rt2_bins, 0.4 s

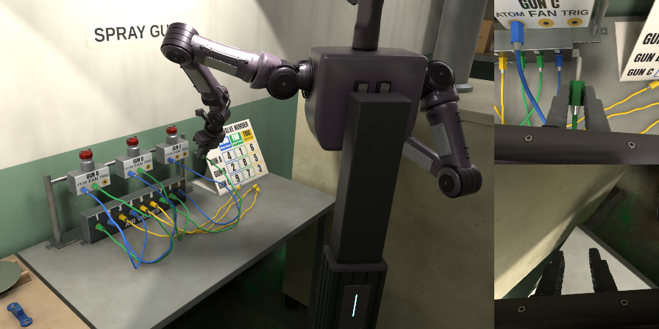R 354 -173 215, 45 6 -89, -89 12 -44, 28. L 370 467 250, 40 31 -86, 61 -79 0, 16. Base. Camera -1105 417 846, 91 -8 -40, -7 -100 3

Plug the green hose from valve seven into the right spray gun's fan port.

0 128 128 128 128 128 128 189 131 166 113 129 129 151 254 128 128 128
